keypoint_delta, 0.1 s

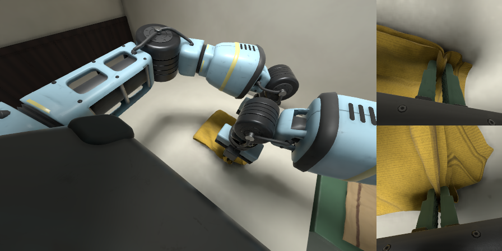R 136 403 178, 0 100 9, 79 6 -61, 6. L 218 401 279, -7 100 -1, 79 4 -62, 10. Base. Head 38 53. Camera 427, 0 80 60, 100 0 0

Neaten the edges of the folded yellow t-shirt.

R503502498468498524532502476 L500501500496500503503501498 B500500500
